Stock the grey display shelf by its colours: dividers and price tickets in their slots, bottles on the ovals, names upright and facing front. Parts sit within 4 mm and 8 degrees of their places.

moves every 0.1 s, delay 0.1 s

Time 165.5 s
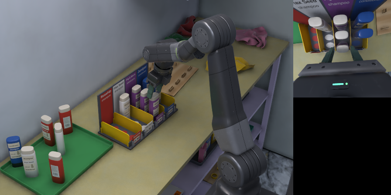C536 R506768627478597514557501582058e550661547

R479466476501482500500
R475473470500481500500
R471479467500481500500
R470482466500482500500
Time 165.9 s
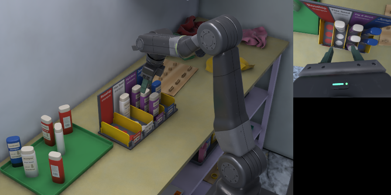C536 R496756616475597509532500595058e552658538

R469486465500482500500
R468489465500481500500
R467491465499481500500
R467493466499481500500
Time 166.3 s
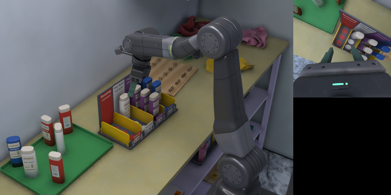C536 R481750600475597501504500600058e550657533

R467495466500482501500
R467496465500482501500
R467497465500481500500
R467498466500481500500
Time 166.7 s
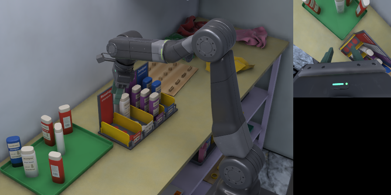C536 R466749585475597494475499597058e545658530

R467499466499482501500
R467499467499482501500
R466501467500482500500
R466503467500481500500
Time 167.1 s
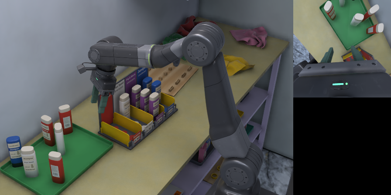C536 R451749571478597487449500586058e536660529

R466503467500481500500
R467504468500482501500
R467506469499482501500
R467508469499482500500
